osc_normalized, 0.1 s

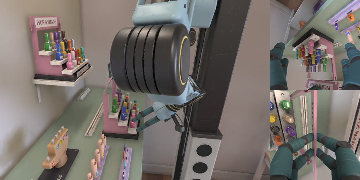R 274 -114 254, 54 0 -84, 84 1 54, 0, tips 19 -7 130, 19 6 130, -19 6 131, -19 -8 130. L 93 76 153, 41 -49 -77, 76 64 0, 112, tips 19 66 131, 19 -66 131, -19 -66 131, -19 66 131. Base. Camera 127 686 511, 5 -93 -37, -100 -8 6

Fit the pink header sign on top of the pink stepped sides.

[0.000, -0.005, -0.015, -0.011, 0.017, -0.014, 1.00, 0.000, 0.000, 0.000, 0.000, 0.000, 0.000, 0.000, 0.000, 0.000, 0.000, 0.000, 0.000, 0.000, 0.000, 0.000, 0.000, 0.000, 0.000, -1.00, 0.000, 0.000, 0.000, 0.000, 0.000, 0.000, 0.000, 0.000, 0.000, 0.000, 0.000, 0.000, 0.000, 0.000, 0.000]
